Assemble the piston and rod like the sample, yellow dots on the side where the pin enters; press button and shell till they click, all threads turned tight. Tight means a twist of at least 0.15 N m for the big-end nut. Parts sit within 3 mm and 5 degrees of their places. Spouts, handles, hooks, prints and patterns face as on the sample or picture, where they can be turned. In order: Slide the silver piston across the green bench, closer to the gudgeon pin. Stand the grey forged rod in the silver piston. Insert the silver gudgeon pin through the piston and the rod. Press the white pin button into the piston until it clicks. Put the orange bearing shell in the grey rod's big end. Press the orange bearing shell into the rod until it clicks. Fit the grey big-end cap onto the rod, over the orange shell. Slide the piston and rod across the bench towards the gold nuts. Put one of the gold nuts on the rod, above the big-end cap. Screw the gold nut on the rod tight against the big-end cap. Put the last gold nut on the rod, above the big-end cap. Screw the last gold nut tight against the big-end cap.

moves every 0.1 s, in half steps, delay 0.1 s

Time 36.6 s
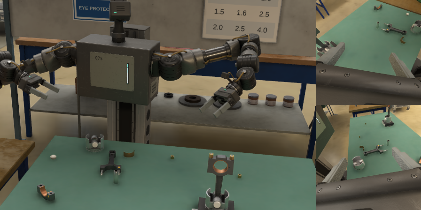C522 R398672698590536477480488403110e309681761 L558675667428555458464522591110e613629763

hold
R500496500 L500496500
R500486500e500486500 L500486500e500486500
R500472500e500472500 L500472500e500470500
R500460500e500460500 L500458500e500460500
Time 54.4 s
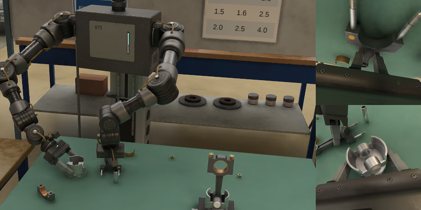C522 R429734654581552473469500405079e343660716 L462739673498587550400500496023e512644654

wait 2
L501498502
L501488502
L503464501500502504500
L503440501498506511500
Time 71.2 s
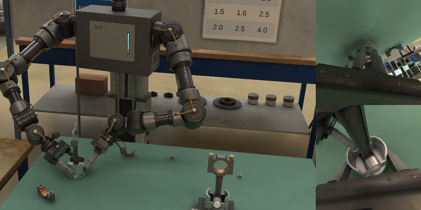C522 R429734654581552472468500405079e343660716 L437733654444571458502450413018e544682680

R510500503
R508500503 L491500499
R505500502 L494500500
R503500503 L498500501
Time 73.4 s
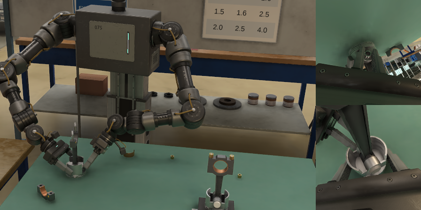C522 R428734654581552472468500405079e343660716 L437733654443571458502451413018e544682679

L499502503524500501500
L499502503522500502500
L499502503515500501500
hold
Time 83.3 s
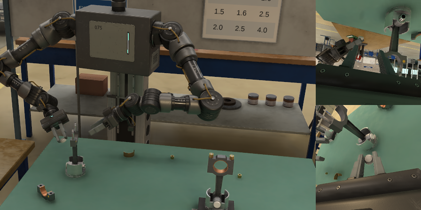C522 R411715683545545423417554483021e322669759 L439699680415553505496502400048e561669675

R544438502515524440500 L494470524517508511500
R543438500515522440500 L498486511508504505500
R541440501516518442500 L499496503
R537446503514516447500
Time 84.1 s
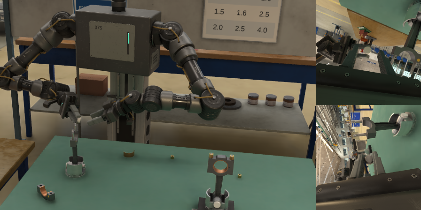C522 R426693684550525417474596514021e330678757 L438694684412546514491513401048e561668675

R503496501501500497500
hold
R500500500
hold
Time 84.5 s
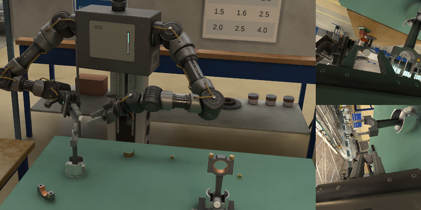C522 R427692684550525417477596515021e330678757 L438694684412546514491513401048e561668675

L494500500
L482500503
L470500505
L461500504500498500500
L463502504
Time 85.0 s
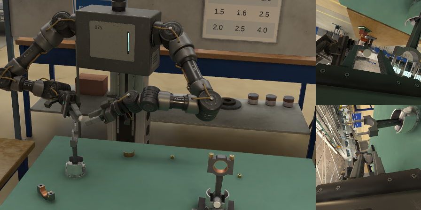C522 R427692683550525417477596515021e330678757 L434694685412546514492513401048e555670674

L474502504
L488500502
hold
L500500500
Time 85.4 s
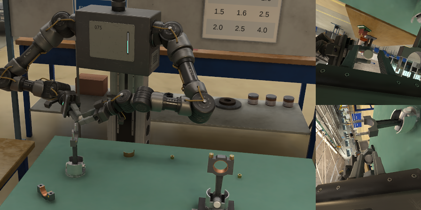C522 R427692683550525417477596515021e330678757 L429694686412546513492513401048e552672673

L500500500500500500462
hold
hold
hold
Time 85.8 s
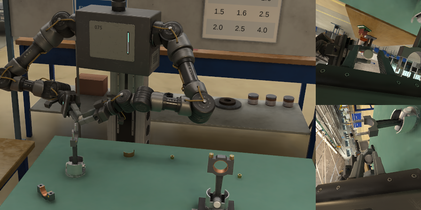C522 R427692683550525417477596515021e330678757 L429694686412546513492513401032e552672673

hold
hold
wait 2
R499500498500500500521
hold
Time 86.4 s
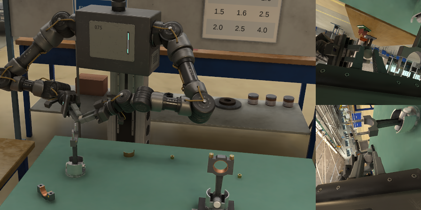C522 R427692684551525417477596515021e330678757 L429694685412546513493513401021e552672673

hold
hold
hold
hold
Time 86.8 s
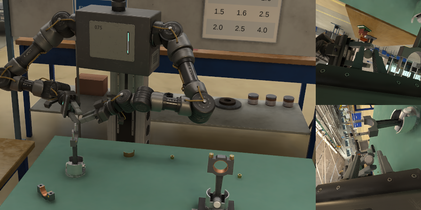C522 R427692683551525417477596515042e330678757 L429694686412546513492513401021e552672673

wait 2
R494500502 L506500500
R486500501 L515500501
R473502502499498503500 L533506502499500498500
R465508499497496508500 L548512503499498496500
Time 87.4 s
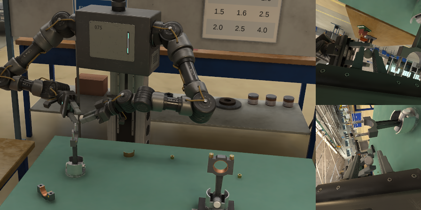C522 R425692684551525417477596514042e327676758 L431694686412546513492513401021e555671674

R463516493494488517500 L562526499495498493500
R469520486491480527500 L569538495494498490500
R479528478487472537500 L565552485493496488500
R488534470481466546540 L554562475493494488500
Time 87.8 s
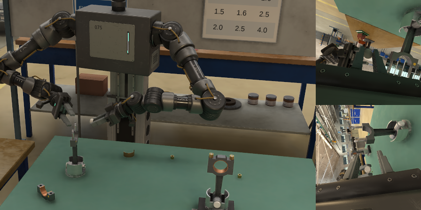C522 R418696682555528421462592506042e320665757 L444700685415552510495510401021e567669679

R494538468478462549540 L536568460493494488500
R494538468478458549540 L520570447493496488500
R494538468478456547540 L502570439493496488500e481506490
R494538468476454544540e504462445 L490568435494496490500
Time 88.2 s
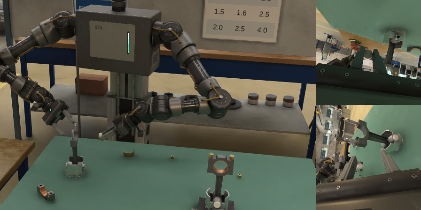C522 R416704675564538433434572478073e318657748 L451715676419559504499505400021e568670681

R497538469474452542500e509466445 L480564431494496490500
R494536468473452541500e513470446 L476560432496496491500
R495536470471452537500e518474446 L474552439497498493500
R495536470470450533500e521476444 L476542449495498493500
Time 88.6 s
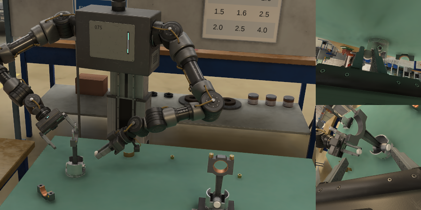C522 R415712668572547449431543443106e320650737 L446728662423564500501502400021e558673677

R495536470469448531500e525478443 L482528464496498495500
R495536470470450529500e531480441 L489518476499498496500
R494532474473454525500 L496508489
R496526478476460520500
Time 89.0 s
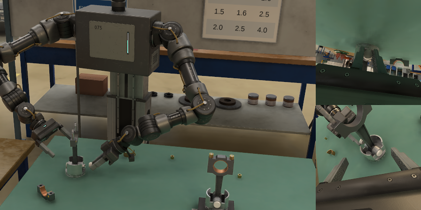C522 R414719662577554465451514414106e326646725 L443734655425567499502500400021e553674675

R497518486482472514500
R499510492490482508500
R499506496495492504500
hold
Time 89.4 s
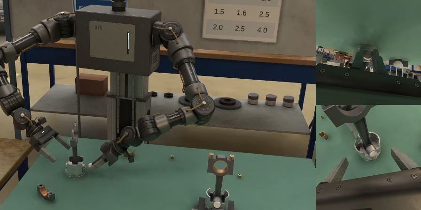C522 R413723659578557474468500405106e330645720 L443734655426567499502500400021e553674675

hold
hold
R510506498
R523516493
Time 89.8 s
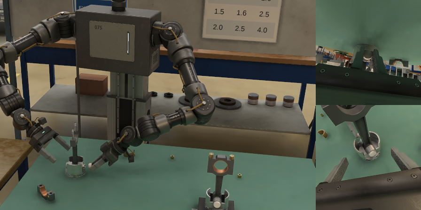C522 R414723659578557473468500405106e330645720 L443734655426567499502500400021e553674675

R542532488
R554540483500498500500
R554540483
R546534486
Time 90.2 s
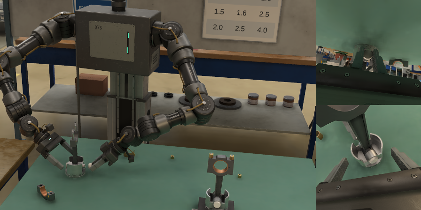C522 R424731656578557474469500405106e339652715 L443734655426567499502500400021e553674675

R531522492
R516512496
R506504498
hold
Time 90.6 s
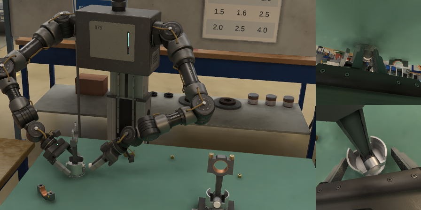C522 R428734654578557474469500405106e343655713 L443734655426567499502500400021e553674675

R500500500
R500500500500500500460
hold
hold
hold
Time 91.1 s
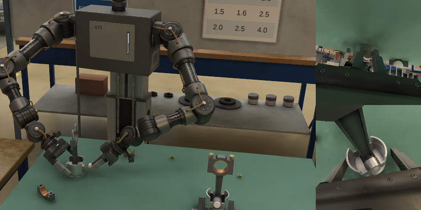C522 R428734654578557474469500405089e343655713 L443734655426567499502500400021e553674675

hold
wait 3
L498500501
L496500501
L492500501499500503500
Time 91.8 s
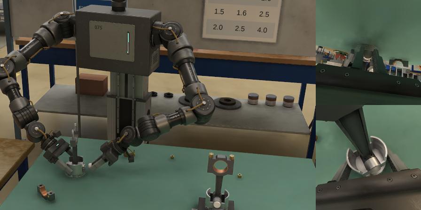C522 R428734654578557474469500405079e343655713 L443734655426567499502500400021e552674675

R502500499 L490500502
R504500500 L488500502501498502500
R507500502 L486498501
R511500500 L485500499
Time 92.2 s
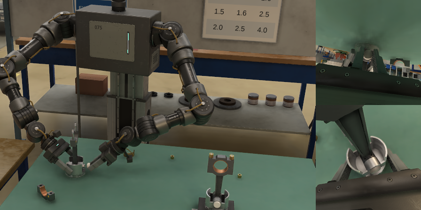C522 R428734654578557474469500405079e343655713 L440734655425566498503500400021e551675675

R511500500 L487500499
R511500500 L485498499
R511500500 L485498499
L487498501
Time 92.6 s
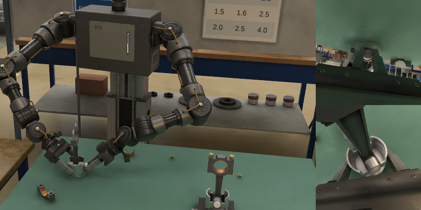C522 R429734654578557474469500405079e344655712 L438734655425566498503500400021e548675675

L490498502
hold
hold
R509500501502498499500 L488498502499502503500
R511500502 L486498501
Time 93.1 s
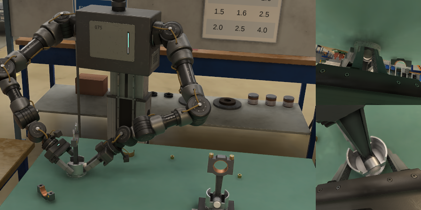C522 R429734654578557474469500405079e344655712 L438734655425566498503500400021e548675675

L482496503
R511500502502498499500 L478494504500502504500
L475494503
L475494503
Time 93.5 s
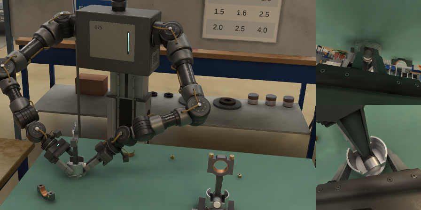C522 R428734654578557475469500405079e343655712 L437734655425566498503500400021e548676675

hold
hold
R520500503
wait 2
R523500504 L478494504498502507500
R526500505 L475492503
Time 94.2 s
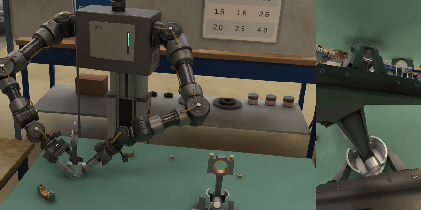C522 R428734654578557474469500405079e343655713 L437734655425566498503499400021e547676675

R530500505 L472490505499502509500
R534500506502496499500 L467488504
R537500507 L465488505499502509500
R539500506 L464486506
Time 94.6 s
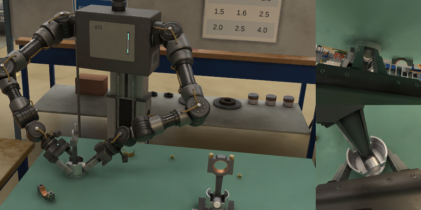C522 R428734654577558474468500405079e343655712 L436734655425566497503499400021e547676675

L464486506500502511500
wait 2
R534500506 L468488506499502509500
R528500506 L472490506500502506500
R520500503 L480492504501502504500
